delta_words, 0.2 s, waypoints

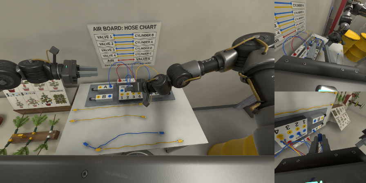R -54 437 349, -77 55 31, -63 -61 -48, 14. L -203 306 355, 90 28 32, 34 -1 -94, 28. Base. Head 0 53. Camera 649, 0 79 61, 100 0 0

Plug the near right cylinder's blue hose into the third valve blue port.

R right 21 down 23 away 75 tipaway 20 cw 15 tipright 28 close 14 L left 1 up 1 tipaway 0 B500500500
